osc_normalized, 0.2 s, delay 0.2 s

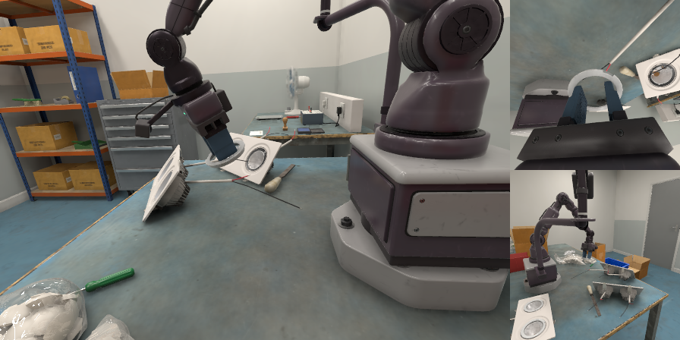R 312 -75 163, -32 -23 -92, 49 -87 5, 32. Camera 201 362 272, 11 -94 -33, -99 -10 -5

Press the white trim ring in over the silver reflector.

[0.028, -0.295, -0.007, -0.056, 0.105, 0.068, 0.27]
